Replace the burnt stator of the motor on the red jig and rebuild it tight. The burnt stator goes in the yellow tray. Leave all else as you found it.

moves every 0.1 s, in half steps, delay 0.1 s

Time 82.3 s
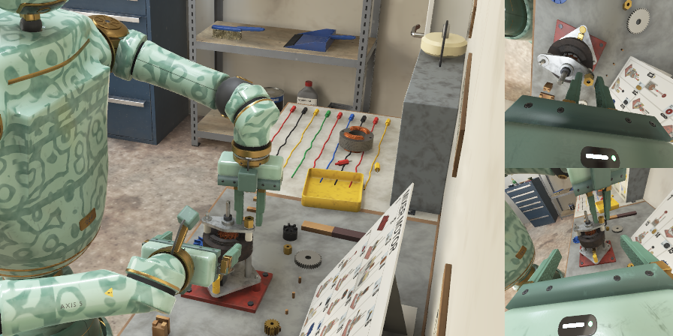C528 R483663485526530592596500473110e400638414 L502671514500600500599500485025e494637583

L500498500500500500485
hold
hold
hold
L500498500501474498495
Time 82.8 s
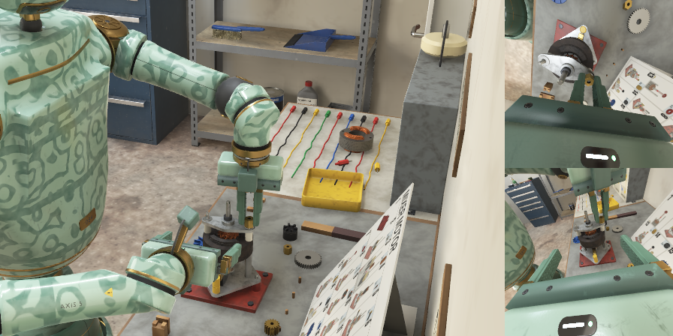C528 R483663485526530592596500473110e400638414 L502671514499600500599501485015e494637583

L500498500501426498504
L500498500500394500500
L500498500500384500500
L500498500500382500500
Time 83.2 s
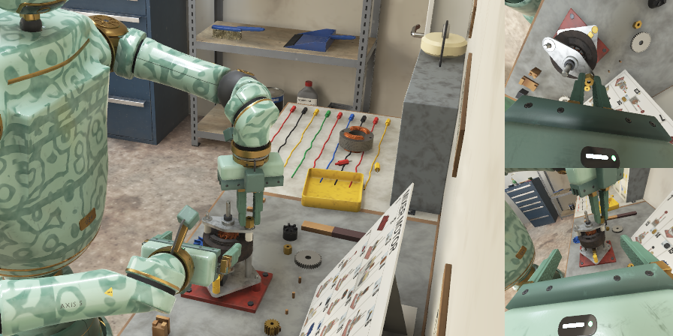C528 R483663485526530592596500473110e400638414 L502671514500600500595500530015e496632584

L500498500500382500500
L500498500500382500500
L500498500500382500500
L500498500500382500500e503470502
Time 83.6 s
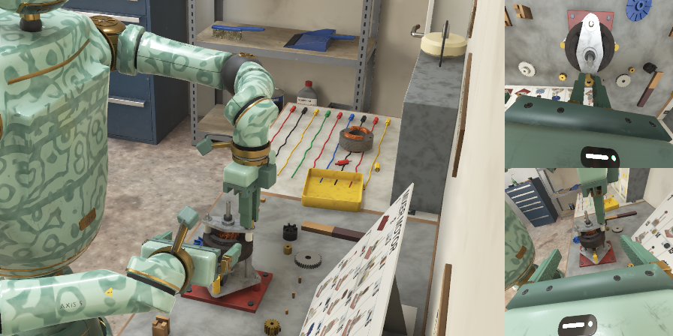C528 R483663485526530592596500473110e400638414 L502671514500600500528500596015e498622586

L500498500499382502500
L500498500499382502500
L500498500500382500500
L500498500500382500500
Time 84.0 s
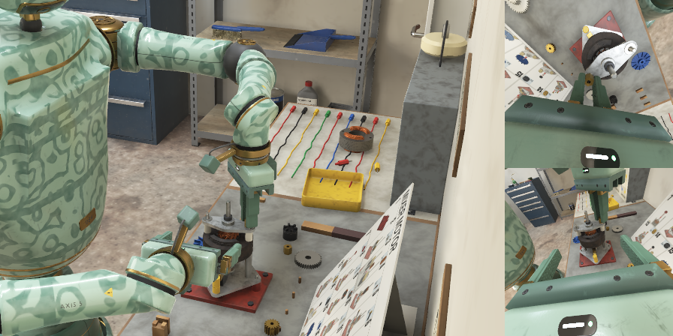C528 R483663485526530592596500473110e400638414 L502671514500600500454500589015e498617586

L500498500499382502500
L498498499499382502500
L498498499500382500500
L498498499500382500500
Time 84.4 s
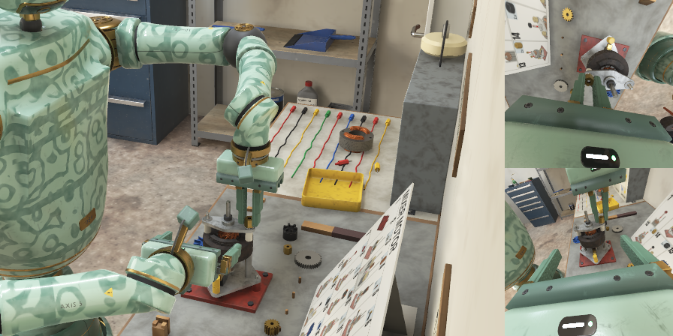C528 R483663485526530592596500473110e400638414 L502671514500600500402500521015e498609586

L498498499499382502500
L498500499499382502500
L498500499499382502500
L498500499499382502500
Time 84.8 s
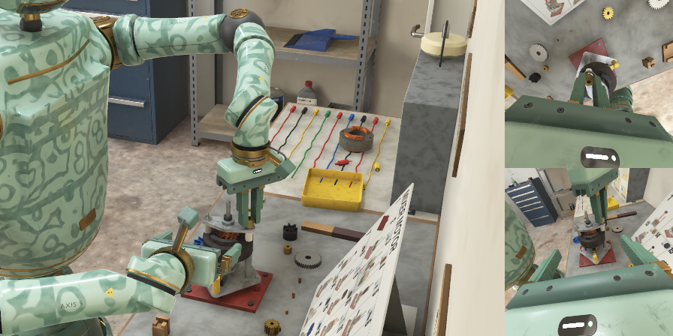C528 R483663485526530592596500473110e400638414 L502671514500600500421500439015e497601585

L498500499499382502500
L498500499499382502500
L498500499499382502500
L498500499499408502500
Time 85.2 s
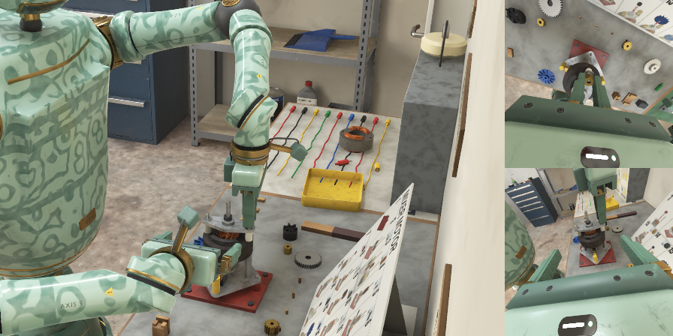C528 R483663485526530592596500473110e400638414 L502671514500600500507500400015e494591582

L498500499499456502500
L498500499500488500510
hold
hold
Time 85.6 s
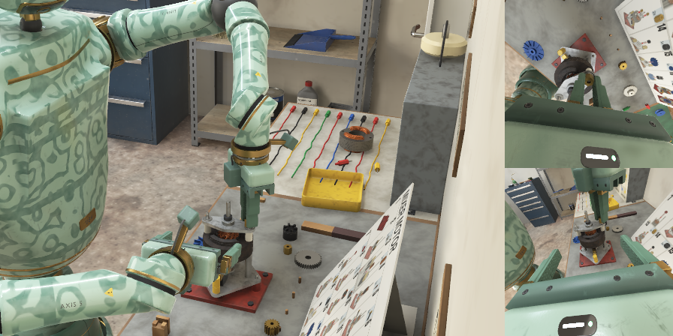C528 R483663485526530592596500473110e400638414 L502671514500600500538500407025e493589581

hold
L499498502500528500500
L499498502500574500500
L499500502500606500500
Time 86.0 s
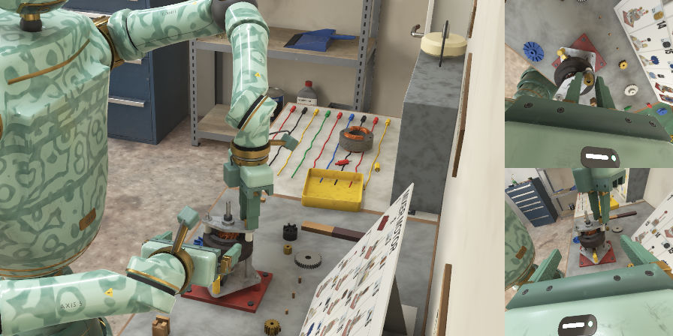C528 R483663485526530592596500473110e400638414 L502671514500600500523500403025e494592582

L499500502500616500500e514536512
L500500500500618500500
L500498500501618498500
L499498502501618498500
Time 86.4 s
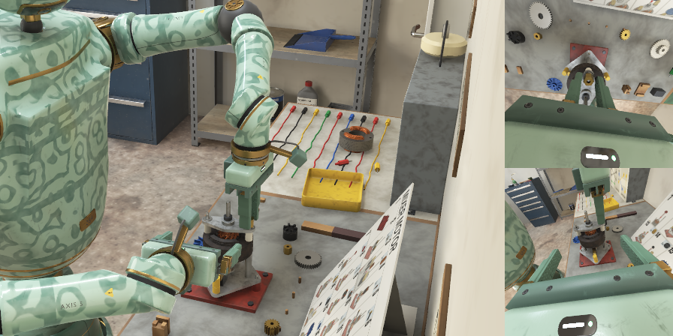C528 R483663485526530592596500473110e400639413 L502671514500600500451500413025e496598584

L499500502500618500500
L500500500500618500500
L500500500498618499500
L499500502501618498500
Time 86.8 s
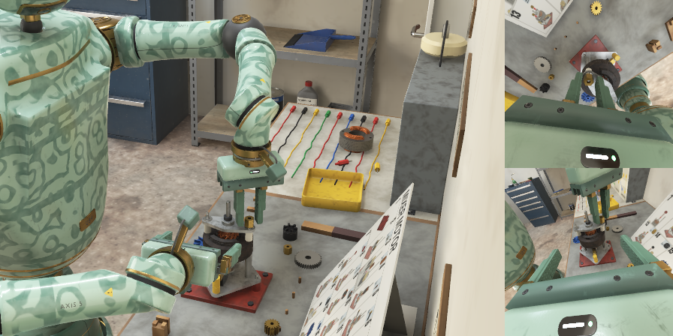C528 R483663485526530592596500473110e400639413 L502671514500600500400500492025e498608586

L499500502501618498500
L498500499500618500500
L500500500500618500500
L499500502500618497500
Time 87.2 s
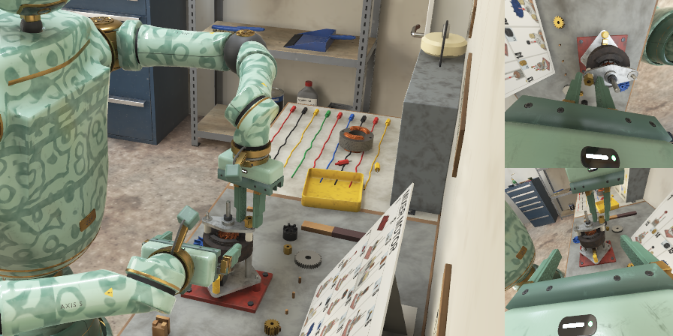C528 R483663485526530592596500473110e400639413 L502671514500600500430500571025e498616586

L497500500500618497500
L499500502500618500500
L500500500500618500500
L500500500500618500500
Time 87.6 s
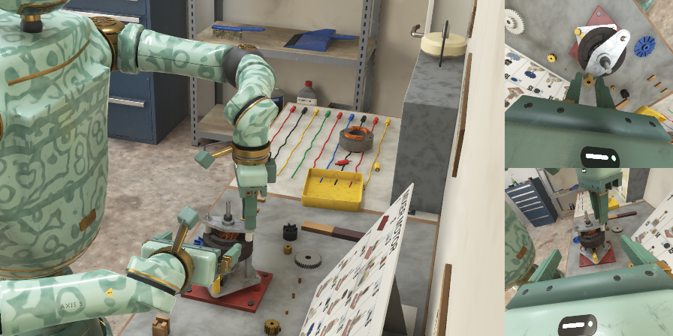C528 R483663485526530592596500473110e400639413 L502671514500600500499500600025e498622586

L500498500500618497500
L499498502500618497500
L497500500500618500500
L497500500500618500500
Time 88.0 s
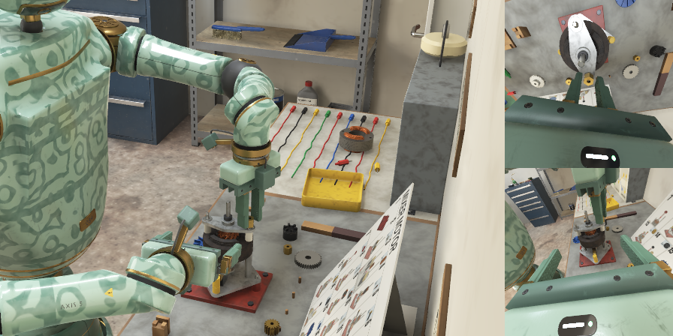C528 R483663485526530592596500473110e400639413 L502671514500600500582500557025e497630585

L500500500501618498500e486538488
L500500500501590498500
L499500502500544500500
L499500502500512500500
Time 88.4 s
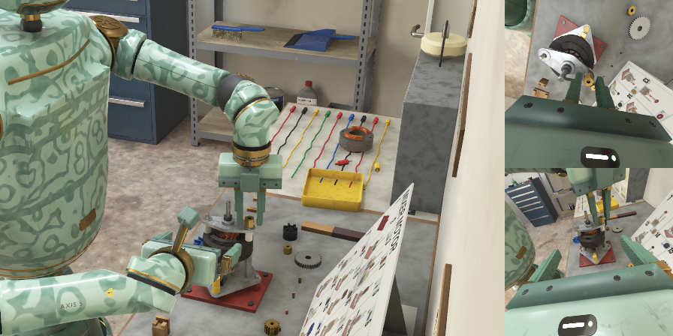C528 R483663485526530592596500473110e400638414 L502671514500600500599500487025e495636583

hold
hold
L498498499500500500485
hold
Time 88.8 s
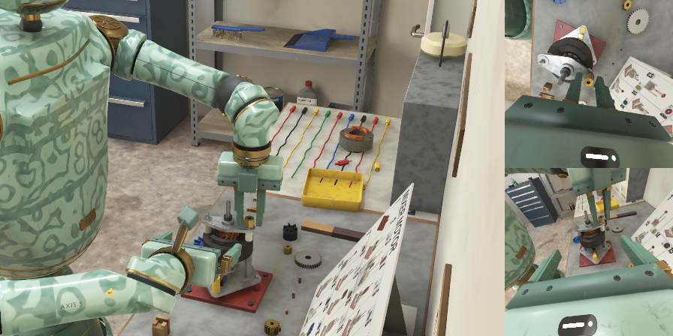C528 R483663485526530592596500473110e400638414 L502671514500600500599500485025e495636583

hold
hold
L499498502500474500500
L499498502500426500495
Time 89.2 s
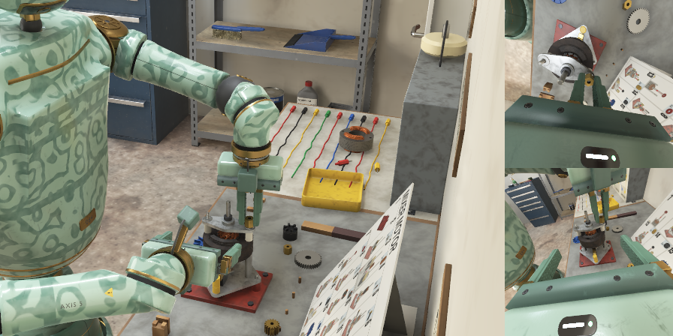C528 R483663485526530592596500473110e400638414 L502671514500600500599500487015e495636583

L499498502500394500504
L500498500500384500500
L500498500500382500500e507468507
L500498500500382500500
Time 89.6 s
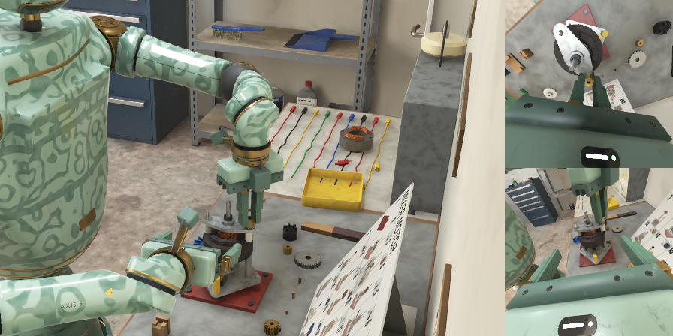C528 R483663485526530592596500473110e400638414 L502671514500600500573500568015e497628585

L500498500500382500500
L500498500499380502500
L500498500499382502500
L500498500500382500500
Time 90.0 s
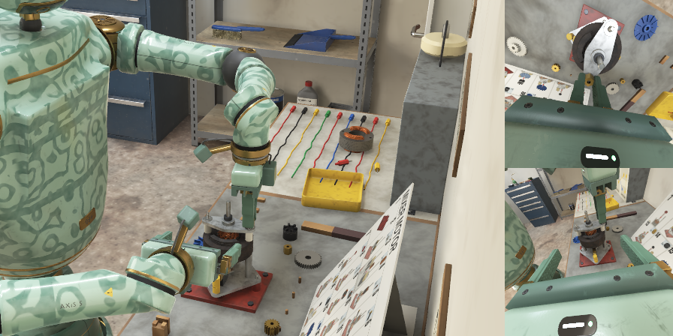C528 R483663485526530592596500473110e400638414 L502671514500600500506500600015e498622586

L500498500500384500500
L500498500499384502500
L500498500499382502500
L500498500499380502500
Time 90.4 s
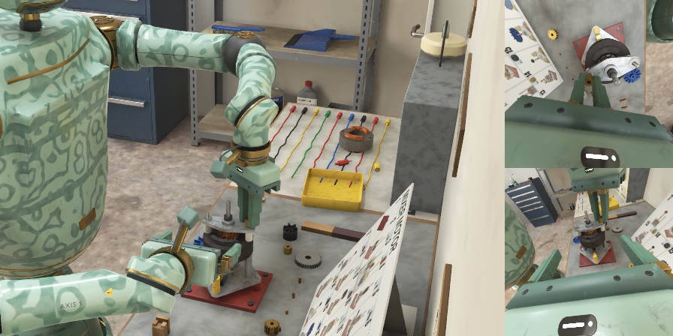C528 R483663485526530592596500473110e400638414 L502671514500600500421500561015e498612586

L498498499500382500500
L497498500500384500500
L497498500500382500500
L497498500499380502500
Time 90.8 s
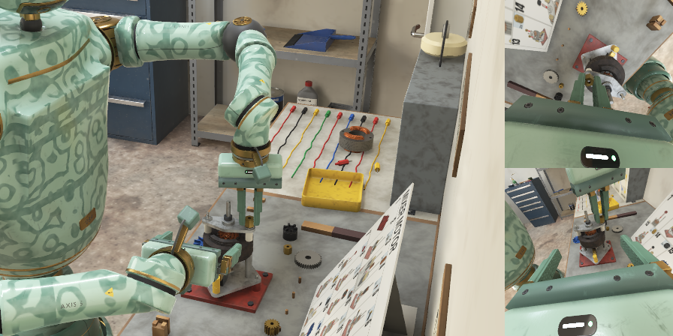C528 R483663485526530592596500473110e400638414 L502671514500600500401500489015e498606586

L497498500499382502500
L497498500500384503500
L497498500500382503500
L497498500499382502500
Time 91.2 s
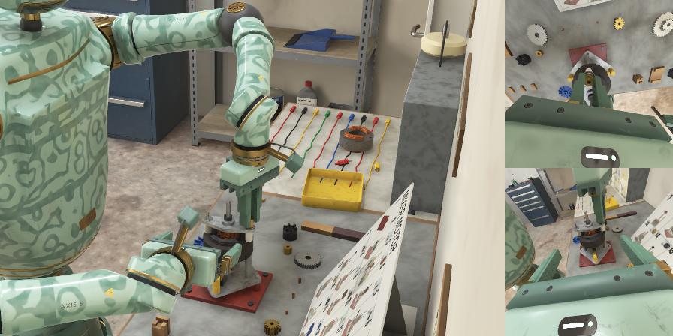C528 R483663485526530592596500473110e400638414 L502671514500600500454500411015e496596583

L497498500499382502500
L497498500499382502500
L498498499499408502500
L498498499500454500500
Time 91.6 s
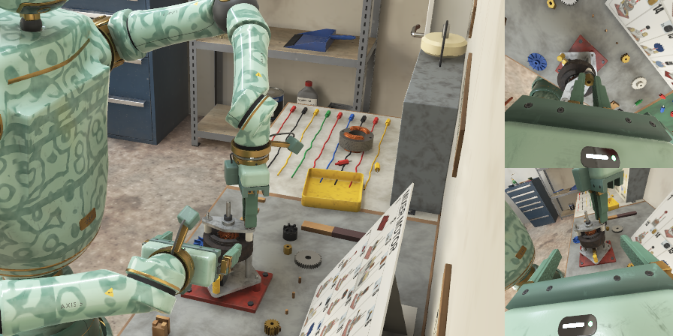C528 R483663485526530592596500473110e400638414 L502671514500600500526500404015e493590581

L498498499500488500510
hold
hold
hold
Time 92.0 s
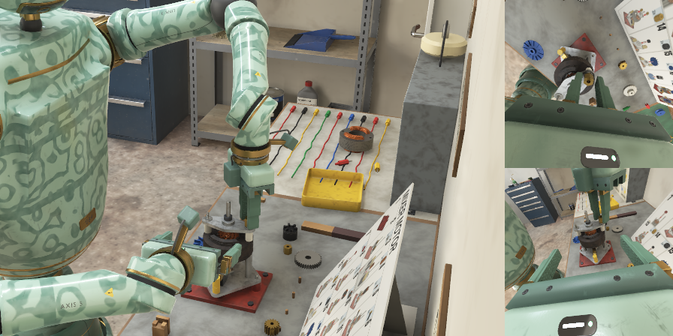C528 R483663485526530592596500473110e400638414 L502671514500600500537500407025e492588580

L499498502500526500500
L499498502500572500500
L499498502500606500500
L499500502500616500500
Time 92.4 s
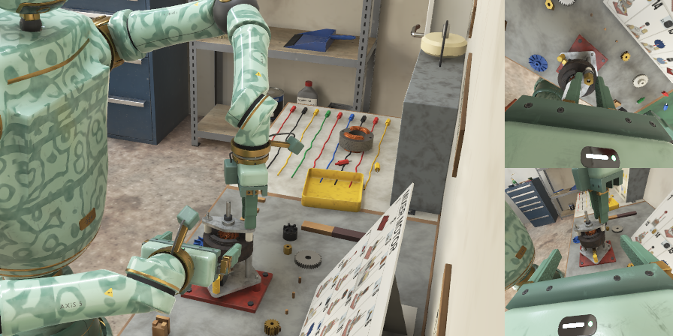C528 R483663485526530592596500473110e400638414 L502670514500600500504500400025e494591582

L500500500501618498500
L500500500500618497500
L499500502500618500500
L499500502500618500500
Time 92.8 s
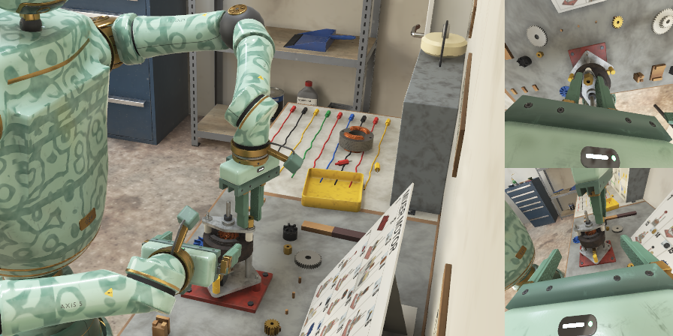C528 R483663485526530592596500473110e400638414 L502671514500600500419500441025e497602585

L500500500501618498500
L500500500501618498500
L499500502500618500500
L499500502498618499500
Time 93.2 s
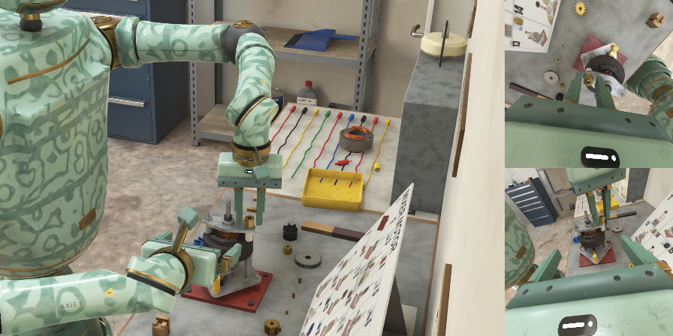C528 R483663485526530592596500473110e400638414 L502671514500600500401500514025e498608586

L499500502498618499500
L500500500501618498500
L498500499501616498500
L498498499501618498500
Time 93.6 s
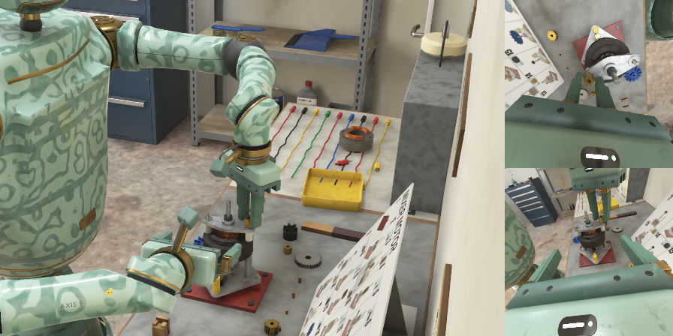C528 R483663485526530592596500473110e400638414 L502671514500600500456500590025e498618586

L499498502498618499500
L499500502498618499500
L499500502501618498500
L498500499501618498500
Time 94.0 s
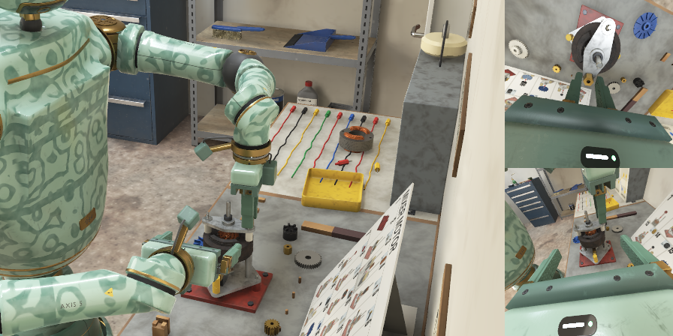C528 R483663485526530592596500473110e400638414 L502671514500600499531500595025e498623586

L500500500500616500500
L499500502500618500500
L499500502501618498500
L498500499500618497500e488540489
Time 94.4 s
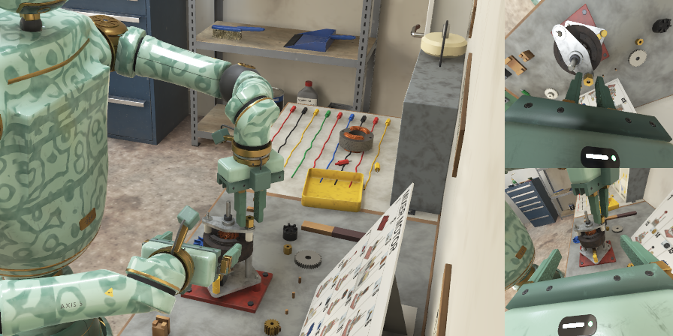C528 R483663485526530592596500473110e400638414 L502671514500600500596500527025e496632584

L500500500500592500500
L499500502500546500500
L499498502500512500500
hold
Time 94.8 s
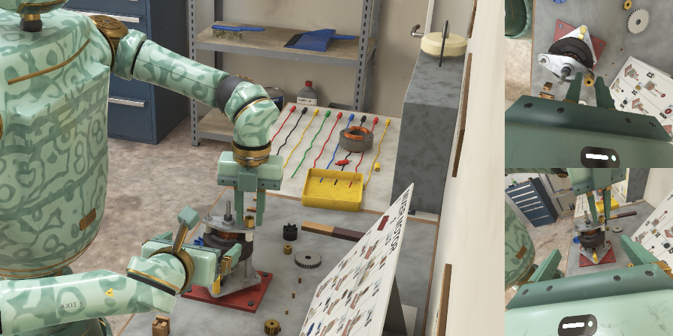C528 R483663485526530592596500473110e400638414 L502671514500600500599500485025e495636583

hold
L500500500500500500485
hold
hold
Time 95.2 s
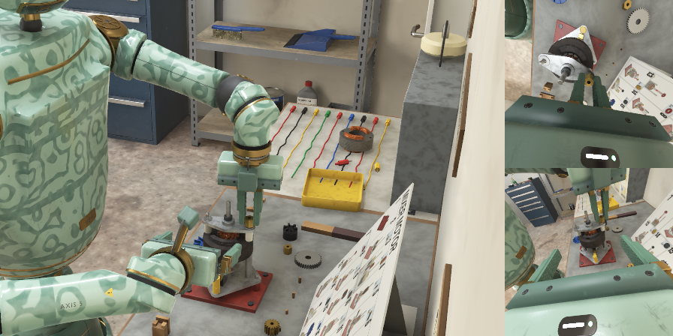C528 R483663485526530592596500473110e400638414 L502671514500600500599500485015e495636583

hold
L498498499500472500495
L498498499500426500504
L500498500500394500500
L500498500500384500500e510468510
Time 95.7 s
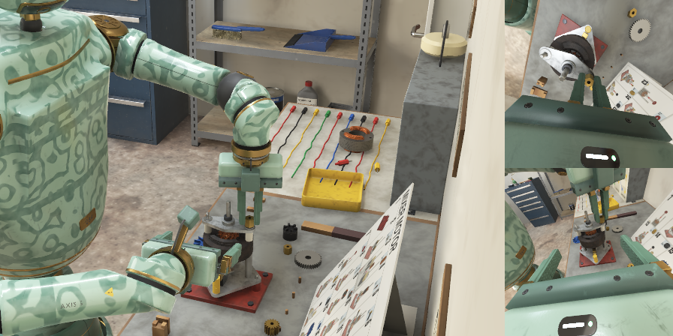C528 R483663485526530592596500473110e400638414 L502671514500600500598500520015e496631584

L500498500500384500500
L500498500500382500500
L500498500499382502500
L500498500499382502500
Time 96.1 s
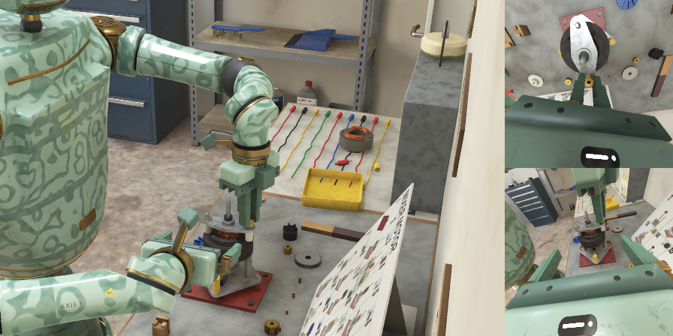C528 R483663485526530592596500473110e400639414 L502671514500600500557500582015e497626585

L500498500500382500500
L500498500500382500500
L500498500499382502500e502470501
L500498500499382502500
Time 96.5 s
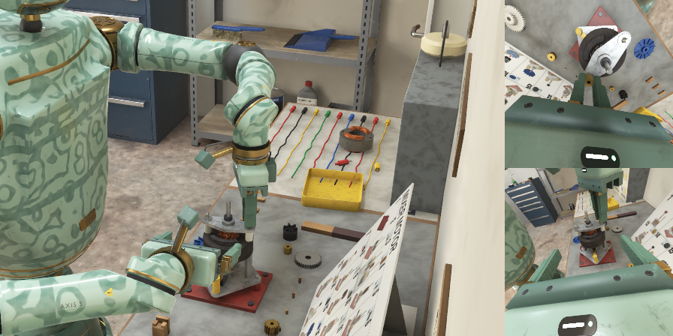C528 R483663485526530592596500473110e400639413 L502671514500600500464500593015e498616586

L499498502500382500500
L499498502500382500500
L499498502499382502500
L499498502499382502500
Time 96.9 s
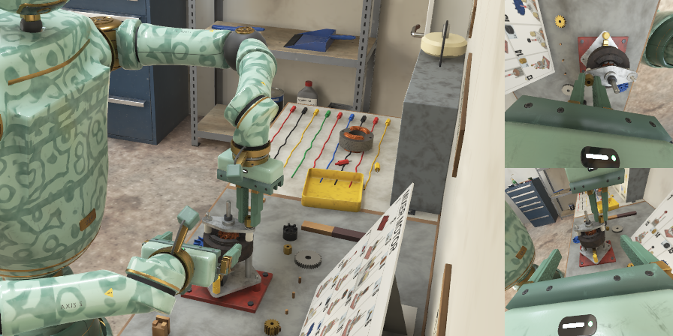C528 R483663485526530592596500473110e400639413 L502671514500600500409500542015e498611586

L497498500500382500500
L497498500500384500500
L497498500499384502500
L497498500499382502500
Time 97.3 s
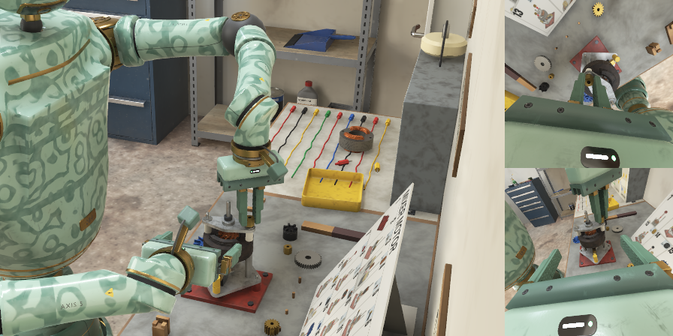C528 R483663485526530592596500473110e400639414 L502671514500600500415500448015e497601585

L497498500499382502500
L496498499499382502500
L496498499499382502500
L496498499499384502500
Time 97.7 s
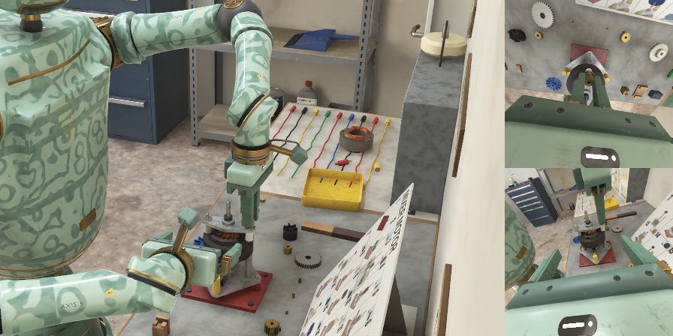C528 R483663485526530592596500473110e400639414 L502671514501600500485500401015e494592582

L496498499499408502500
L496498499499454502500
L496498499499488502510
hold
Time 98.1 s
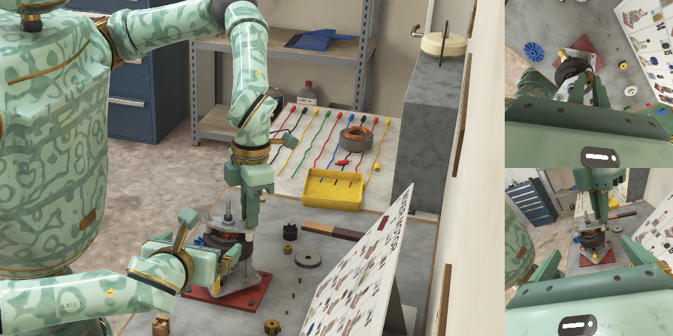C528 R483663485526530592596500473110e400639414 L502671514500600500538500407021e492588581

hold
L500498500
L500498500500526500500
L499498502500572500500
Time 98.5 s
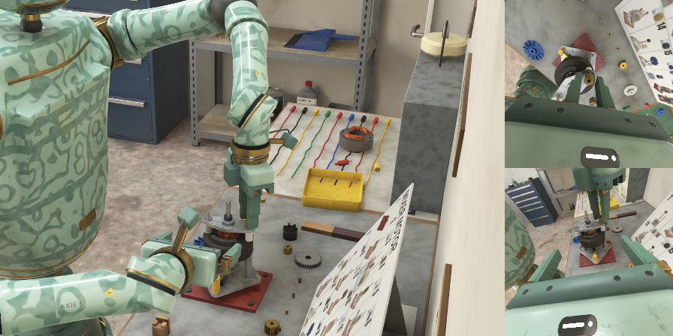C528 R483663485526530592596500473110e400639414 L502670514500600500535500406025e493589581

L499500502500606500500
L499500502501618498500
L500500500500618497500e512536511
L500500500500618500500
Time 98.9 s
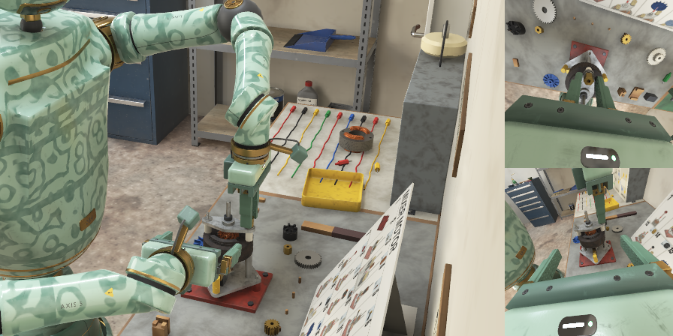C528 R483663485526530592596500473110e400639414 L502670514500600500451500413025e496597584

L499500502500618500500
L499500502501618498500
L499500502501618498500
L500500500500618500500
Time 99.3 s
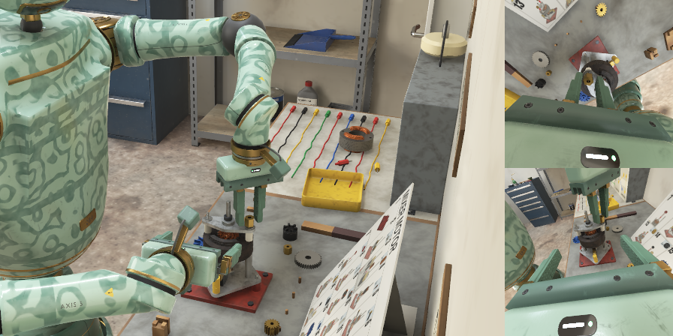C528 R483663485526530592596500473110e400639413 L502670514500600500404500471025e497604585

L500500500500618500500
L500500500500618497500
L499498502500618497500
L499498502500618500500
